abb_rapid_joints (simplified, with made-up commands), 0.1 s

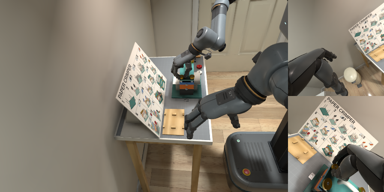R joints 58 51 -82 116 25 -70 88, 547 -43 942, 2 1 -100, 100 7 2, 16, tips 15 30 123, 25 61 124, 6 63 125, -13 40 62. L joints -25 87 38 105 -92 67 -172, 479 428 1158, 0 0 -100, -100 -1 0, 96, tips 17 13 122, 29 -106 123, 6 -107 125, -18 -107 121. Torso joints 727. Base. Camera 564 773 1609, 17 -70 -69, -99 -10 -14
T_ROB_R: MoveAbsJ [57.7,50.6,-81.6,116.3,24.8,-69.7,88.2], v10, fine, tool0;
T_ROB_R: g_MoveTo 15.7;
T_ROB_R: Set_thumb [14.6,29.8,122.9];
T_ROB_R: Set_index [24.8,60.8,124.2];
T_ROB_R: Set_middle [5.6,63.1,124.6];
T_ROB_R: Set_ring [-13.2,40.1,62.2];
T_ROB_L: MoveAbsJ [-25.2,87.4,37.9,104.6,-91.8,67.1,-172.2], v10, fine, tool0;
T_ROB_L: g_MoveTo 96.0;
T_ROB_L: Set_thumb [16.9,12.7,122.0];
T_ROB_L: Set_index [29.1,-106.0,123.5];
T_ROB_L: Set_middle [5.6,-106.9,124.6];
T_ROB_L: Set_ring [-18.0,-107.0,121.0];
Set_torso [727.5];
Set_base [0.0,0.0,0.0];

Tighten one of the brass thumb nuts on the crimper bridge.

T_ROB_R: MoveAbsJ [57.2,48.7,-80.9,115.8,24.4,-75.5,93.0], v80, fine, tool0;
T_ROB_R: g_MoveTo 0.1;
T_ROB_R: Set_thumb [21.2,60.3,109.9];
T_ROB_R: Set_index [23.8,45.8,118.2];
T_ROB_R: Set_middle [5.6,46.1,117.1];
T_ROB_R: Set_ring [-13.2,40.1,59.3];
T_ROB_L: MoveAbsJ [-25.2,87.4,38.0,104.9,-91.9,67.2,-172.0], v20, fine, tool0;
